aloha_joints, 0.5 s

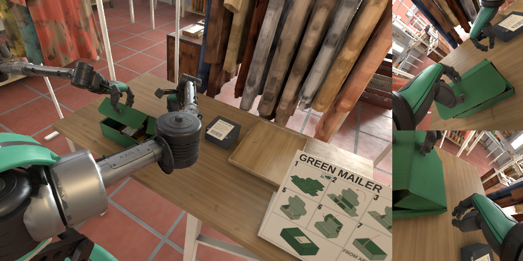R joints 88 23 -95 56 106 -52 -32, 633 -71 125, -4 -6 -100, 53 85 -7, 4, tips 15 37 125, 24 56 125, 6 56 125, -10 40 66, -22 39 60. L joints 75 40 -78 116 35 -85 76, 506 75 181, 10 1 -99, -99 -5 -11, 37, tips 15 -21 124, 24 -74 125, 6 -74 125, -10 -41 61, -21 -40 56. Torso joints 292. Base. Camera 24 -500 714, 66 35 -66, 52 -85 7
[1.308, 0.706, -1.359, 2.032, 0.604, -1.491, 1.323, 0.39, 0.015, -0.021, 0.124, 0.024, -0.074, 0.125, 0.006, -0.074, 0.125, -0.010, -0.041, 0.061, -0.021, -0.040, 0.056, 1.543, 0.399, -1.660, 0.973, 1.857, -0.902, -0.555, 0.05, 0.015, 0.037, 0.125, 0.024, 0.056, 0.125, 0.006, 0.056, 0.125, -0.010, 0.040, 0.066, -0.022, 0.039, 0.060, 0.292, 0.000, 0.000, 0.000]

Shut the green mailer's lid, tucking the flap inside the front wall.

[1.307, 0.705, -1.361, 2.031, 0.602, -1.489, 1.324, 0.36, 0.015, -0.021, 0.124, 0.024, -0.072, 0.125, 0.006, -0.071, 0.125, -0.010, -0.041, 0.061, -0.021, -0.040, 0.055, 1.521, 0.193, -1.694, 0.817, 1.852, -0.859, -0.505, 0.05, 0.015, 0.037, 0.124, 0.024, 0.056, 0.125, 0.006, 0.056, 0.125, -0.010, 0.040, 0.066, -0.021, 0.039, 0.059, 0.292, 0.000, 0.000, 0.000]
